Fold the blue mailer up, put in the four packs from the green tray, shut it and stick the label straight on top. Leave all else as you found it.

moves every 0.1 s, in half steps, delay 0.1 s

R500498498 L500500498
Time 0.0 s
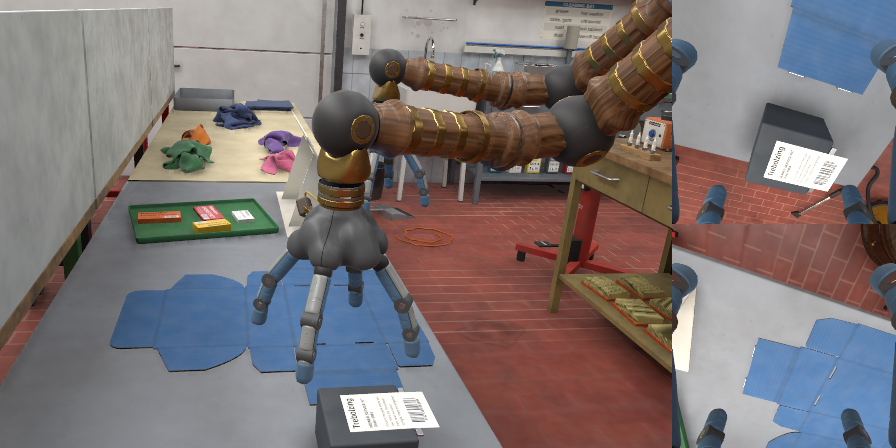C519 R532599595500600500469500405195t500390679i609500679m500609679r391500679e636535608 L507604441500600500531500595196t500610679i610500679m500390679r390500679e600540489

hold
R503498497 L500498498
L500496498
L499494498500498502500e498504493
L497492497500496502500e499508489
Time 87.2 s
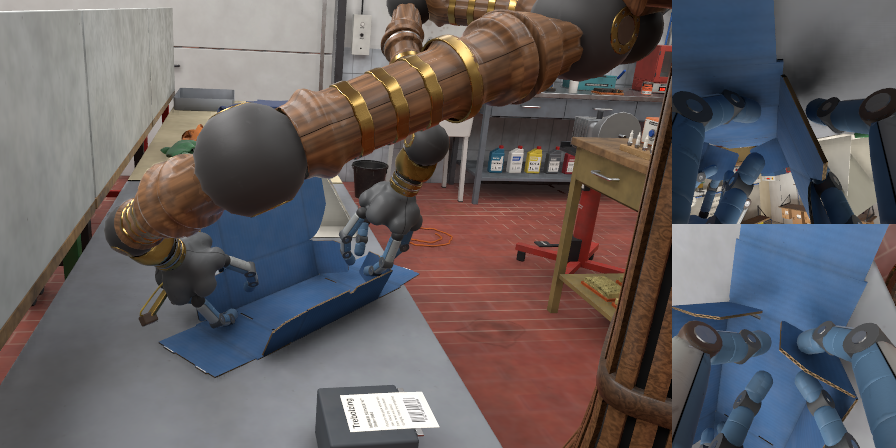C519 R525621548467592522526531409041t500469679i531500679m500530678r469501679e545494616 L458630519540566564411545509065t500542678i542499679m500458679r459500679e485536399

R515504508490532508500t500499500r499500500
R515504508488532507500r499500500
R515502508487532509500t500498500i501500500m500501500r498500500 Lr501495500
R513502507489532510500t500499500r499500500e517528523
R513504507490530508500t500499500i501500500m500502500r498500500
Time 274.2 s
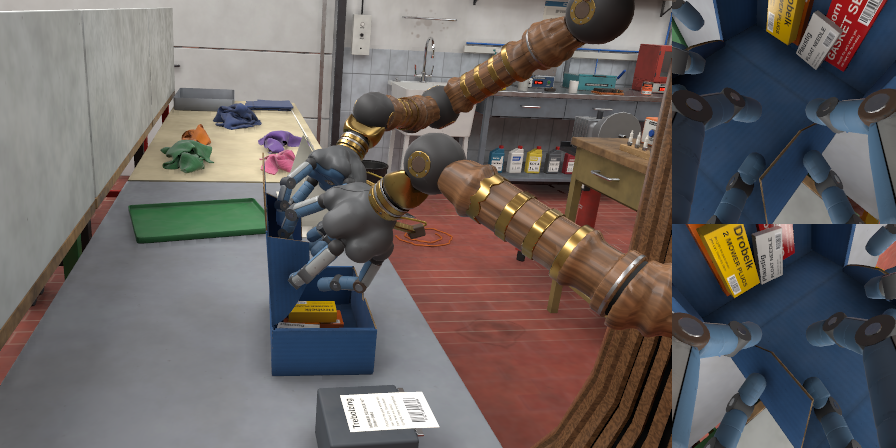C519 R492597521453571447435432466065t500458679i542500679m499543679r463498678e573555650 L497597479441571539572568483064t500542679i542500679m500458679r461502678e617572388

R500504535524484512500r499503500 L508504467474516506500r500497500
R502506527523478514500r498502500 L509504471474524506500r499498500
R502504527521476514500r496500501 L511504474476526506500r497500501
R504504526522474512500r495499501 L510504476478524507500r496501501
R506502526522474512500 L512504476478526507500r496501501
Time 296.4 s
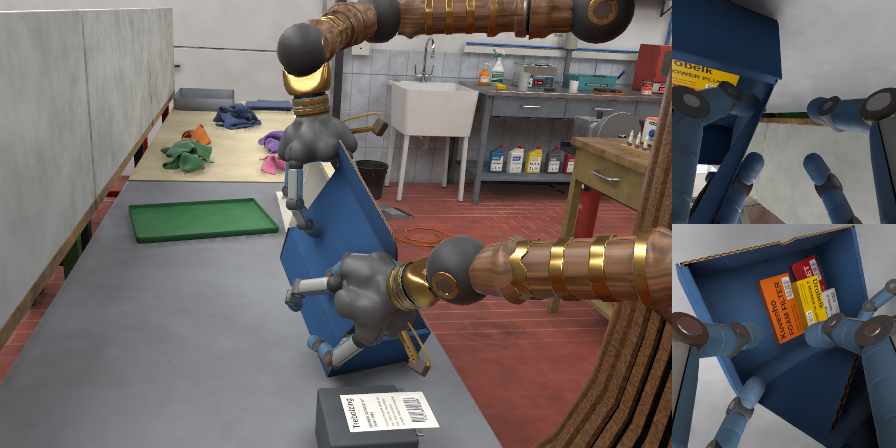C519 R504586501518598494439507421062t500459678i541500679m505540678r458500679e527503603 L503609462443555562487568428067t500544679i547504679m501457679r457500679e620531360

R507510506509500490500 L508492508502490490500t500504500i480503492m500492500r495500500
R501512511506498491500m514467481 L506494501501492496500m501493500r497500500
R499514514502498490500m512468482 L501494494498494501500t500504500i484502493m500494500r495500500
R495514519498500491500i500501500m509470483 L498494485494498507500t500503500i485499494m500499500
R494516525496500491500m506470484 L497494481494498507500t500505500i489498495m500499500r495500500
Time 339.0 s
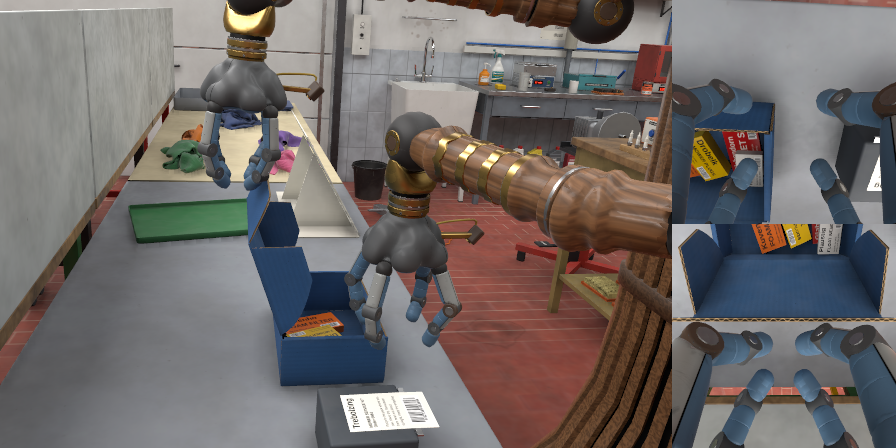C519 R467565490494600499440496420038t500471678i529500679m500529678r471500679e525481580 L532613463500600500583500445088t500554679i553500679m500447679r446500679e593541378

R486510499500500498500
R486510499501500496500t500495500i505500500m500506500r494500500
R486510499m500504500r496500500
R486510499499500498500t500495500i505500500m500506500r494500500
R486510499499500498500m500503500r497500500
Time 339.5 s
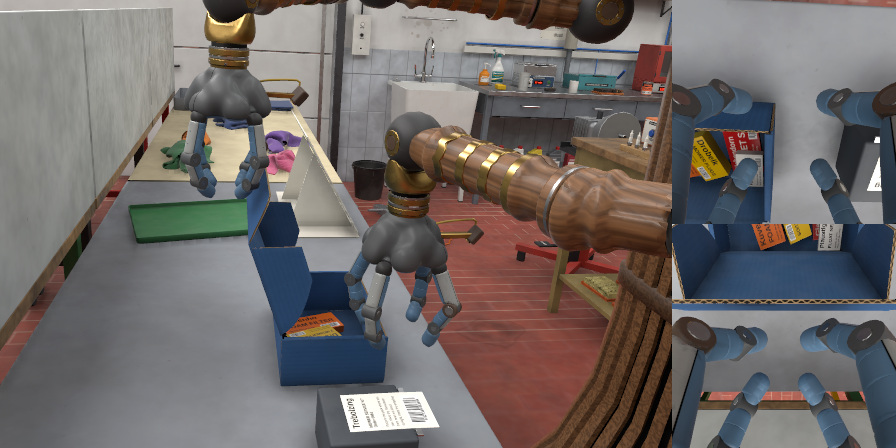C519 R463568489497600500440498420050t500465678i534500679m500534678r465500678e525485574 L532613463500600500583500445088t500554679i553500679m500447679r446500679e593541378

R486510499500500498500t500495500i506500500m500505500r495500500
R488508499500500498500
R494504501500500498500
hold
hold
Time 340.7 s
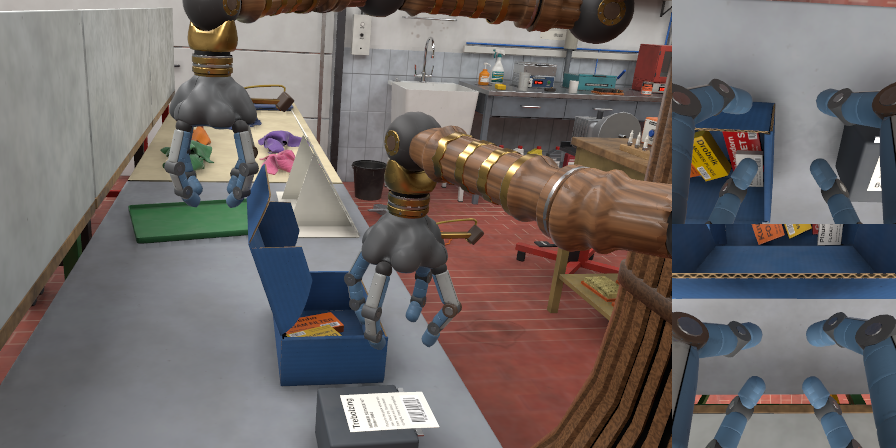C519 R458571488500600500440500420063t500459678i542500679m500541678r459500679e525489569 L532613463500600500583500445088t500554679i553500679m500447679r446500679e593541378

L504564501e506524510
L504560499
L502552499
L502546499
L504538499
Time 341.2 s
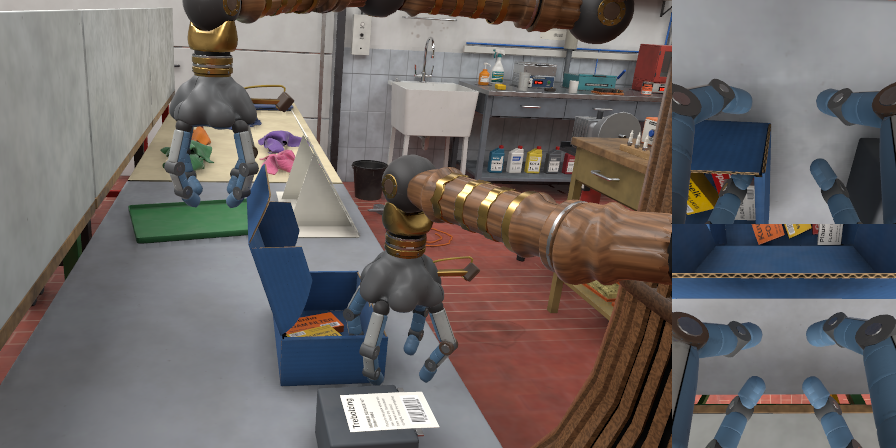C519 R458571488500600500440500420063t500459678i542500679m500541678r459500679e525489569 L532629462500600500583500445088t500554679i553500679m500447679r446500679e596547380

L501526502
L501514506
L500504510
L498500516
L497498522
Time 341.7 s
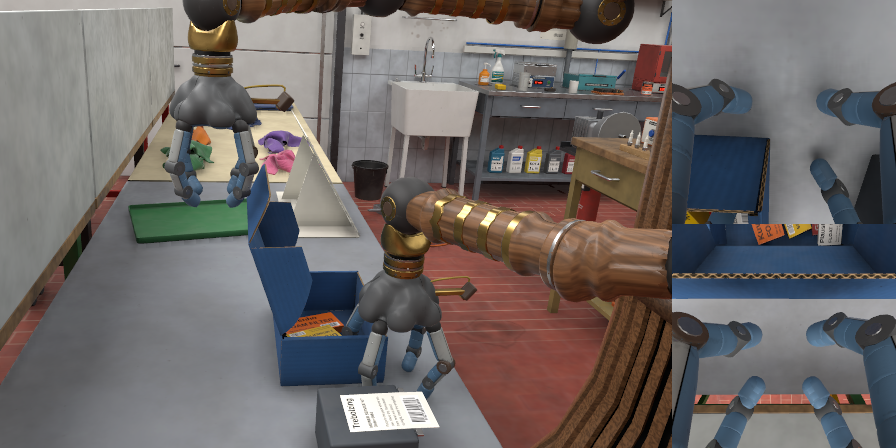C519 R458571488500600500440500420063t500459678i542500679m500541678r459500679e525489569 L532636462500600500583500445088t500554679i553500679m500447679r446500679e596551382

L496498526
L496498526
L496498526e475498519
L496498526e475496519
L495498521m500499500e481502518
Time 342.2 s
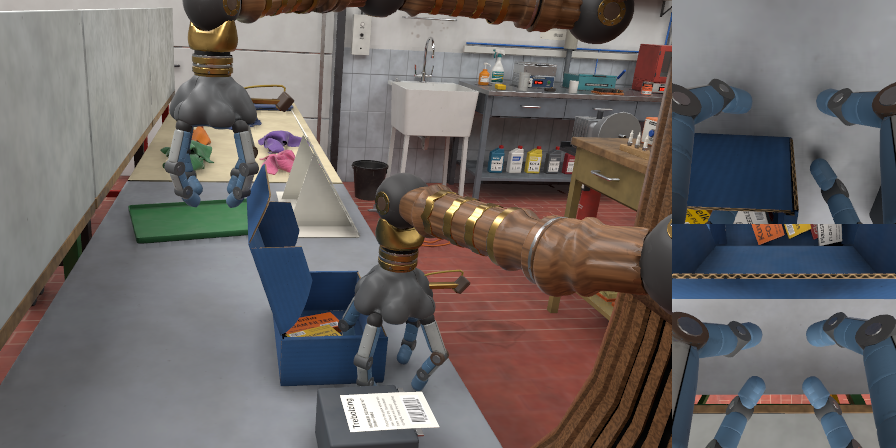C519 R458571488500600500440500420063t500459678i542500679m500541678r459500679e525489569 L531636469500600500583500445087t500554679i553500679m500447679r446500679e592551386

L498494516500500500500m500498500
L502480500
L503462486
L505438481
L504422483i499500500m500501500r501500500
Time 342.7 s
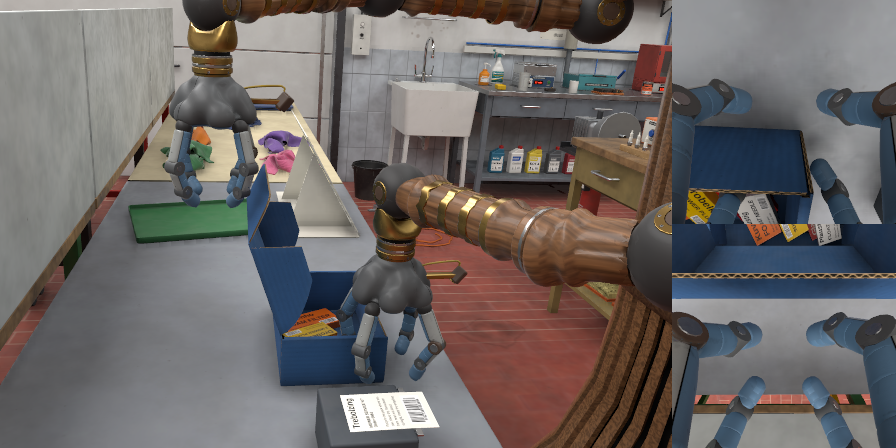C519 R458571488500600500440500420063t500459678i542500679m500541678r459500679e525489569 L530632470500600500583500445089t500554679i553500679m500446679r446500679e590550386

L499424485500500502500t500499500i500499500
L493436488t500497500i497500500m500503500r503500500e489466487
L484454490499500506500t500497499i495500499m500505499r505500499
L477468492498500510500t500490498i484500496m500515496r515500496
L474480496498500510500t500496500i497500500m500504500r503500500
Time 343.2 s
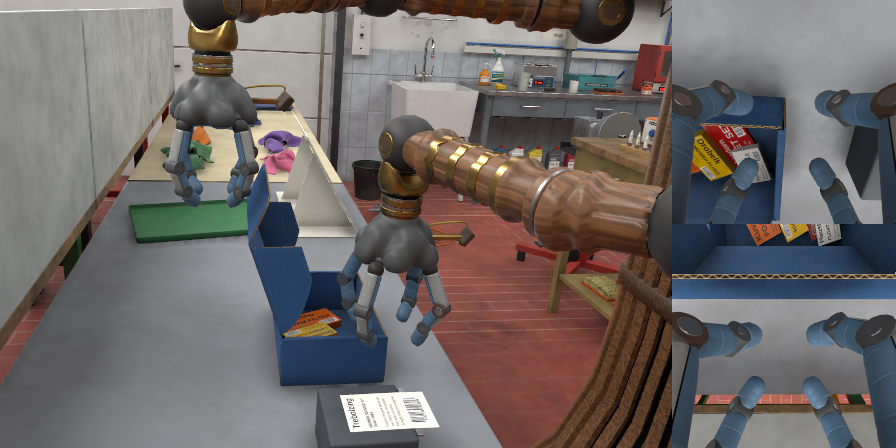C519 R458571488500600500440500420063t500459678i542500679m500541678r459500679e525489569 L528614466497600500583502445084t500552679i551500679m500448679r449500679e590542380

L474486498498500510500t500492498i489500497m500511497r511500497
L484492500498500508500t500502501i505500502m500496502r495500502
L496496501t500502501
Lr494500502
Lm500497501
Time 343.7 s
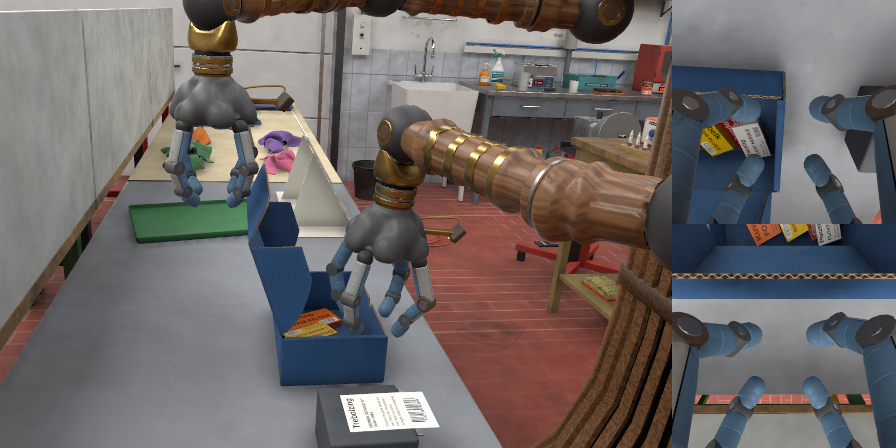C519 R458571488500600500440500420063t500459678i542500679m500541678r459500679e525489569 L523611465490600498583507445072t500547678i545500678m500455678r455500678e589540380

L502500500502500500500t500498500i499500500m500501500r502500500
R507496504 L507504496514502501500t500496499i493500498m500506498r506500498
R512494503 L510508492526504502500t500499500i498500500m500502500r501500500
R514492503 L513510489530506503500t500498499i496500499m500504499r504500499
R516492504 L514510487532506506500t500490496i486500495m500515495r514500495e577530474
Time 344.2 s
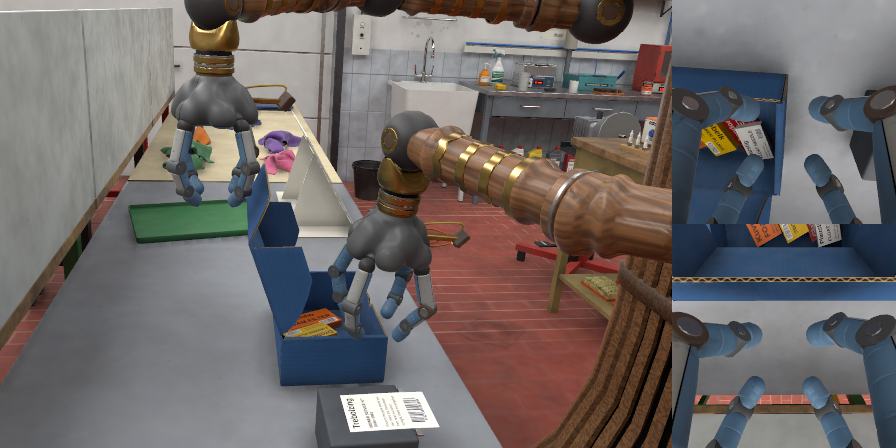C519 R459571488500600500440500420063t500459678i542500679m500541678r459500679e525488570 L524612464489599508582513444069t500545678i543500678m500456678r456500678e597543377

R513492505 L511510488532506506500t500497501i498500501m500502501r502500501
R511492505 L511512490532506504500t500494499i491500498m500509498r509500498
R511494505 L511512488532504504500t500505502i506500503m500494503r494500503
R511494505 L511512488532504504500t500502501r496500502
R512492503 L511512488532506504500m500494502
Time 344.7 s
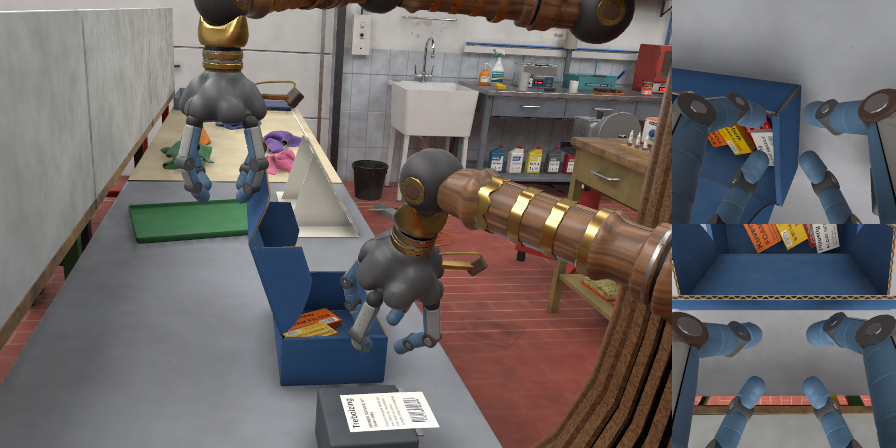C519 R462569489500600500440500420063t500459678i542500679m500541678r459500679e525487573 L526615461487592538578533447055t500539677i536500677m500464677r464500676e619553371

R512492503e501496496 L511512488528506503500
R514494503e499494494 L508516494518502502500
R513494505 L504518501
L501520502
L501518502
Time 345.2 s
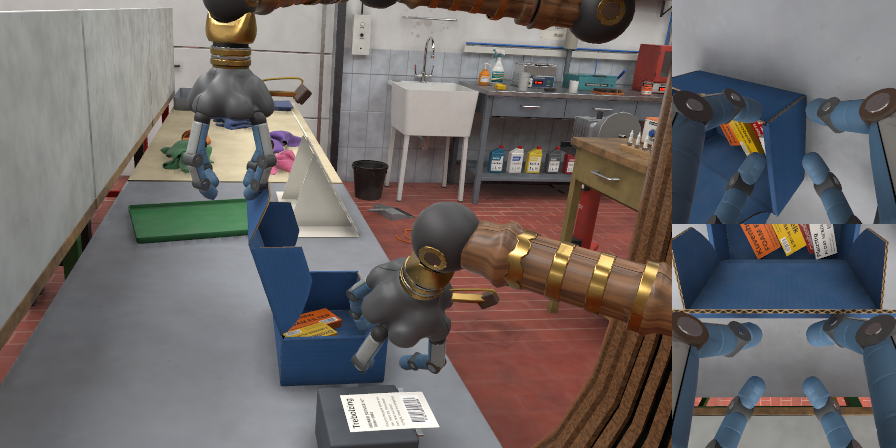C519 R465568489500600500440500420063t500459678i542500679m500541678r459500679e525485575 L528619459486581556575546453063t500542678i541500679m500459679r459500679e631560373

L501510502
R504498501
hold
Lm498501501
R503498503 Lm497501501
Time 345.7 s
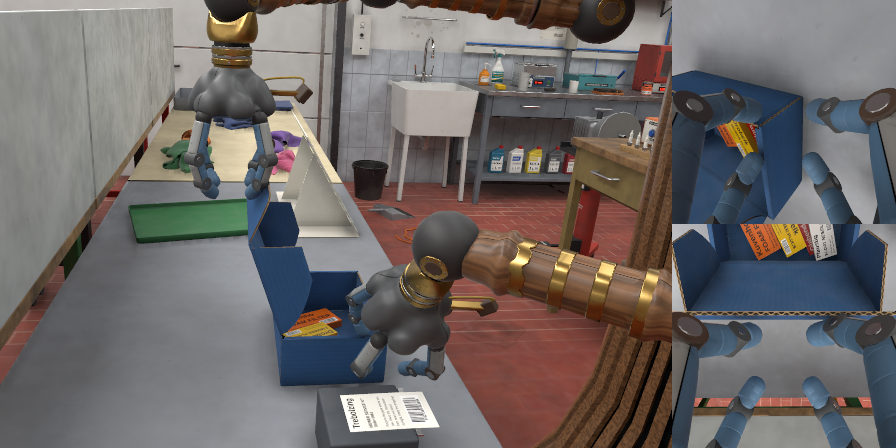C519 R465568489500600500440500420063t500459678i542500679m500541678r459500679e525485575 L528621459485581556575546453065t500542678i541500679m502457678r459500679e632561373

R519498507
R535498509 Lm496501501
R543498511
R548498508
R553500509e502490525
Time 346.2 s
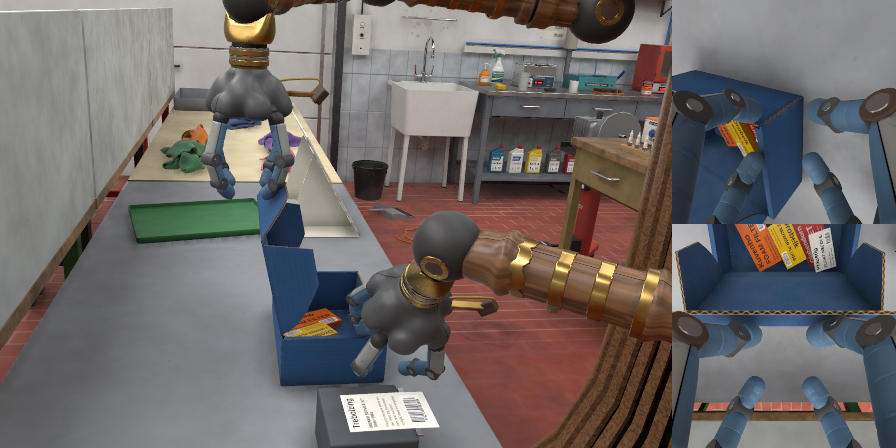C519 R472568490500600500440500420063t500459678i542500679m500541678r459500679e524484580 L528621459485581557575547453065t500542679i541500679m501458679r459500679e632561373

R561504511e502486525 Lm496501500
R565508512i500499500
R567514512t500499501 Lm495501500
R565518512 Lm495502501
R565524512e501508521 L501506502
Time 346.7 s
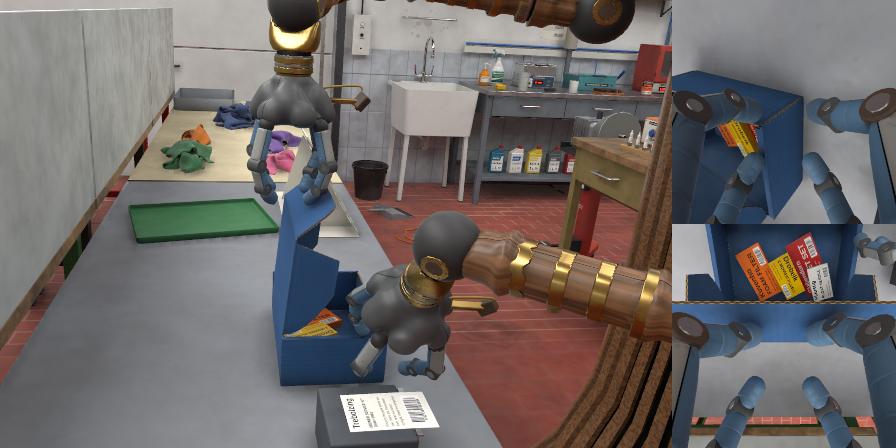C519 R487570492499600500440500420063t500459678i542500679m500541678r459500679e525481589 L528621459485581557575547453065t500542679i541500679m501458679r459500679e632562373

R563530511e501508515 L501506502
R559534510e500512510
R555538509 Lm494502500
R551540510
R543538509
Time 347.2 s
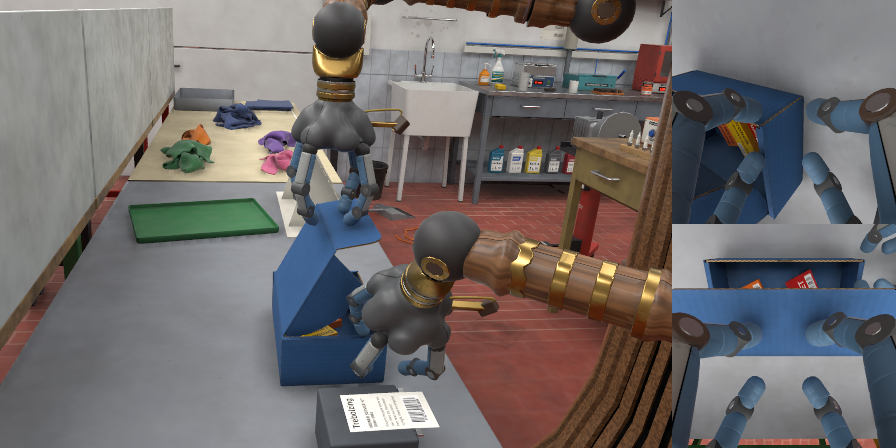C519 R506580495500600500440500420063t500458679i542500679m500541678r459500679e525483594 L528621459485581557575547453064t500542679i541500679m501458679r459500679e632561374

R535534507
R532536506e499518498
R532538506e499516498 Lm494501500
R527538507i500501500e499522498
R525538506i501501501e499522498 Lm493501500
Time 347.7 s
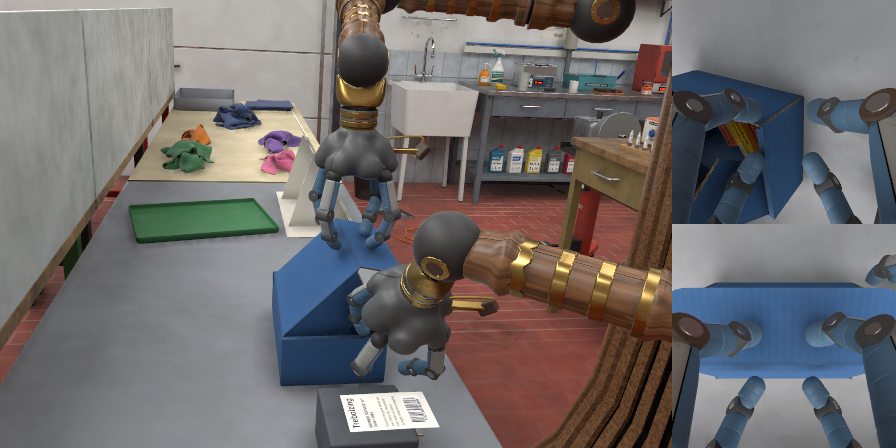C519 R514589496500600500440500420063t500458679i541499678m500541678r459500679e525488595 L528621459485581557575547453064t500542679i541500679m501458679r459500679e632561374

R516524504 Lm493502500
hold
hold
R505508503499500514500
R509514504497500530500
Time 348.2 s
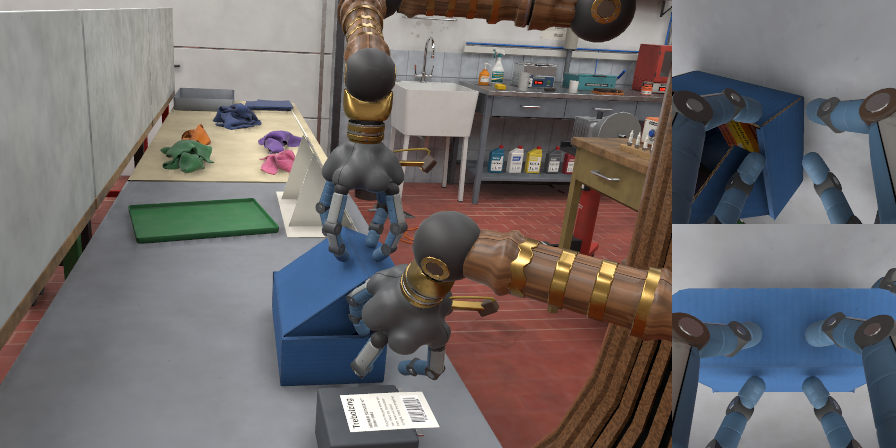C519 R517595497499600500440499420064t500458679i541499679m500541678r459500679e525490595 L528621459485581557575547453064t500542679i541500679m500458679r459500679e632561374

R511516505496500534500
R509518504494500532500i500502500 Lm493502500
R507518504494500532500e499498489
R505520503496500532500
R501520502497500530500i499502500
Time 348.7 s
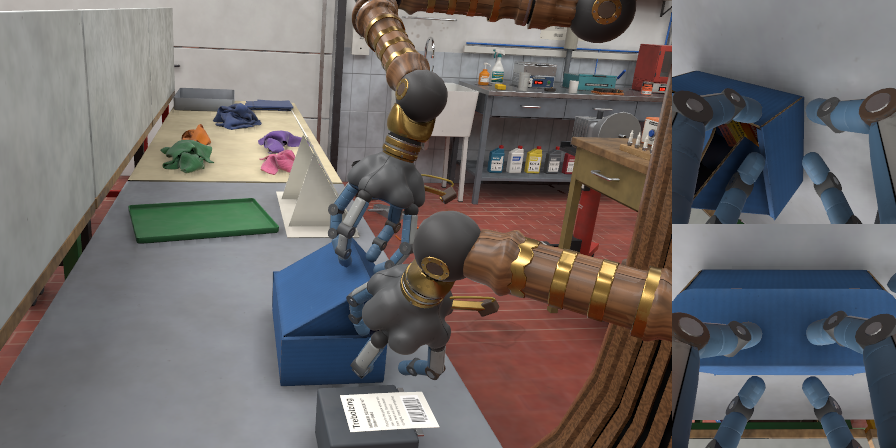C519 R519599497469595495444478420064t500458679i543499679m500541678r459500679e525488594 L528621459485581557575547453064t500542679i541500679m500458679r459500679e632561374

R500524502495500530500
R496526501496500526500
R493528502498502518500i499503500e497524477
R497528503499502514500 Le484494498
R504526501500500510500
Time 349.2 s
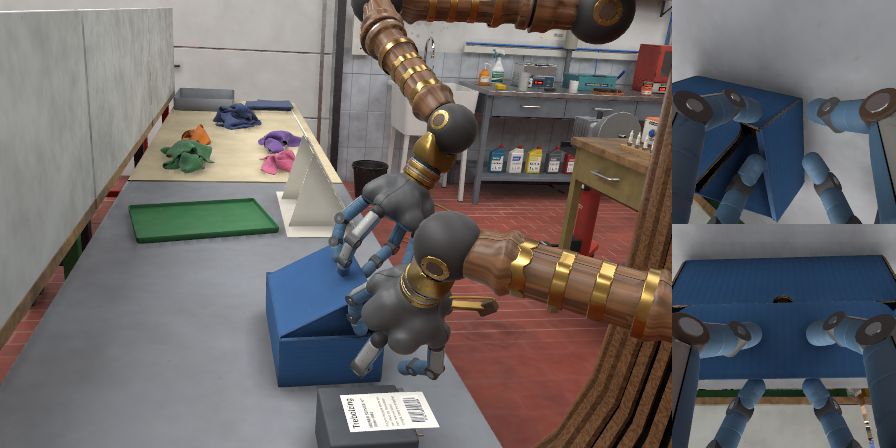C519 R517605497449586492451463421064t500458679i542499679m499542678r457502679e524494589 L528621459485581557575547453067t500542679i541500679m498455680r459500679e632562373

R503524503r502498500 Lm496506499
R501520504i500503501m504499501r505496500 Lm497506499
R499518504500502498500m506497501 Lm498507498
Rm506496500r508494499 Lm499508498
Rm507496500r509493499
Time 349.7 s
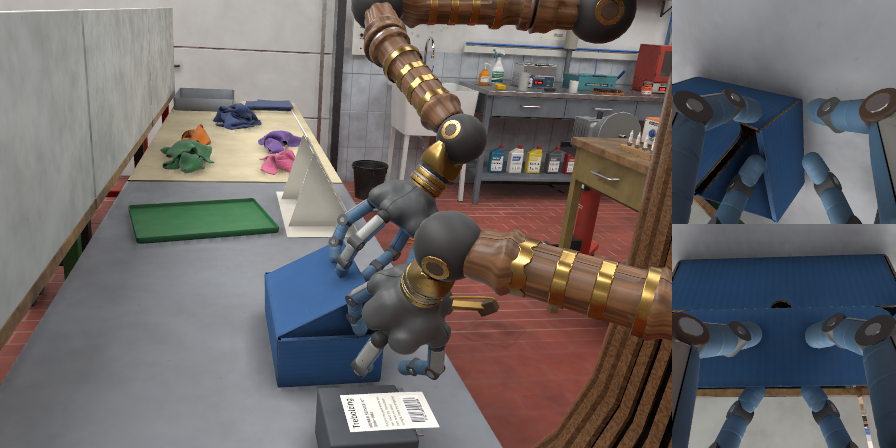C519 R518607497445583491453460421067t500458679i540500678m495544679r453505680e524497587 L528621459485581557575547453067t500542679i541500679m497455680r459500679e632561373

Ri502502502m508495499r510492498 Lm499509498
Rm509495499r511491498 L501504502m499509498
Rm510494499r512490497 L501496504m500510498
Ri502503502r513490497 L499486506497496497500
Ri503503502m511494498r514489496 L497478505499494498500m501508498
Rm512494498r515488496 L490472500499496498500m501499500
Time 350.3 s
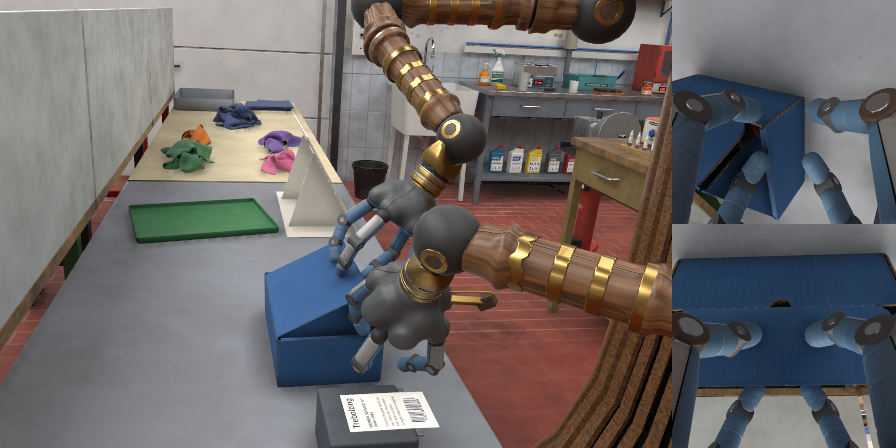C519 R518606497445583491453460421066t500458679i541499678m495544680r453504680e524496587 L527619460484582556576546454059t500542679i541500679m498464678r459500679e631561373

Rm513493498r515488496 L464464479493498494500m502495501
Rm513494498r516488496 L434456459486500488500m501494501
Ri502504502m513494498r516487495 L413454470483502486500e379428497
Rm514494498 L403454493482500487500e367426515
Ri501505502m514494497r516487494 L401462519484500488500e364436534
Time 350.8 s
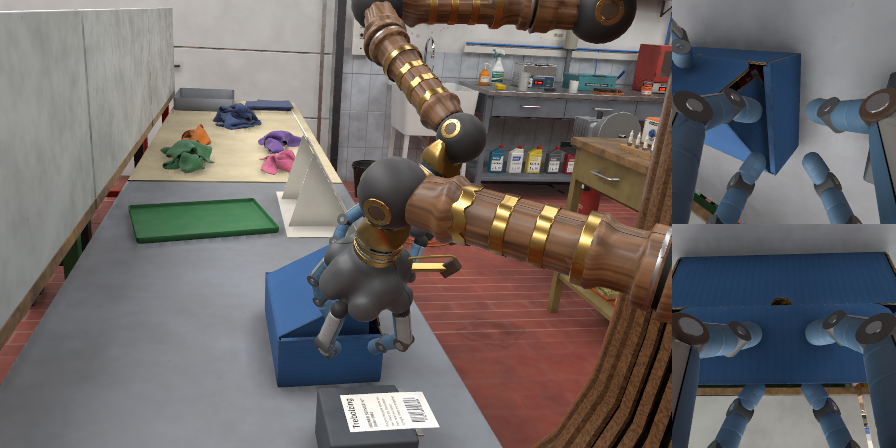C519 R518606497445583491453460421065t500458679i543498678m498542679r455502680e524496588 L512609453492588547580534451063t500542679i541500679m500459679r459500679e614550371

Ri501506502r516487494 L402470540484500488500e365444553
Rm514494497r517487494 L406484557484500490500e369452571
Ri500507502 L410498564483500492500e378458585
Rr517486494 L416516566485500492500e390468596
Rm514494498 L420532565485500492500
